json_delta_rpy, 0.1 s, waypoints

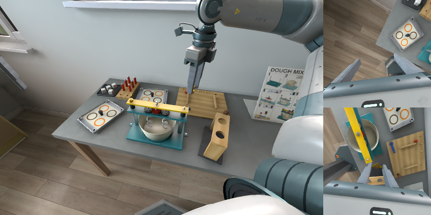R 464 -306 283, 1 -1 -100, 49 -87 1, 41. L 678 387 312, 0 0 -100, 0 -100 0, 128. Base. Head -22 44. Camera 131 -31 567, 67 -27 -70, -37 -93 0

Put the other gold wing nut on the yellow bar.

{"right": {"position": {"x": -22.2, "y": 42.5, "z": -33.1}, "rotation": {"roll": 0.3, "pitch": 0.7, "yaw": 10.5}, "grip": 0.23}, "left": {"position": {"x": 0.1, "y": -0.6, "z": -0.1}, "rotation": {"roll": 0.0, "pitch": -0.1, "yaw": 0.0}}, "base": {"forward": -0.1, "left": 0.0, "turn_left": 0.1}, "head": {"pan": 0.1, "tilt": 0.0}}
